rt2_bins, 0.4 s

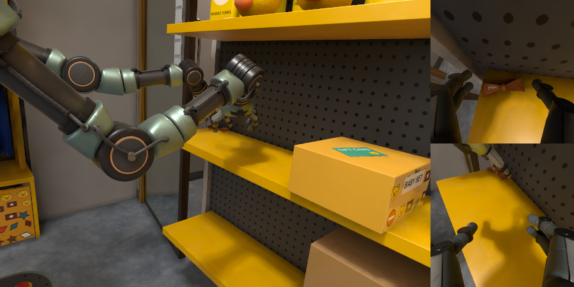R 690 -141 744, 47 58 -67, 85 -50 16, 86, tips 0 -52 146, 12 50 146, -12 51 147. L 807 66 716, 68 13 -72, 11 -99 -8, 103, tips 0 61 146, 12 -59 147, -12 -59 147. Camera 103 -757 924, 62 74 -27, 77 -63 7

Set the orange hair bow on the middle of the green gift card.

0 128 128 128 128 128 128 81 128 128 128 128 128 128 128 128 128 129 129 115 128 128 128 45 128 128 128 128 128 128 128 128 128
